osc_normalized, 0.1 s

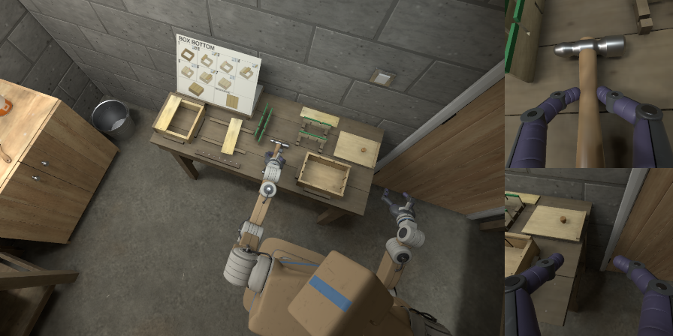R 514 -213 206, 81 12 -57, 14 -99 0, 59, tips 0 -38 146, 0 38 147. L 570 329 34, 67 11 -74, 0 -99 -15, 16, tips 0 16 145, 0 -16 146. Base. Camera 52 248 1385, 29 12 -95, 34 -94 -1

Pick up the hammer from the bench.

[0.000, 0.000, 0.000, 0.000, 0.000, 0.000, 0.07, 0.000, 0.000, 0.000, 0.000, 0.000, 0.000, -0.003, -0.012, 0.023, 0.107, 0.001, -0.001, 0.99, 0.000, 0.000, 0.000, 0.000, 0.000, 0.000, 0.000, 0.000, 0.000]
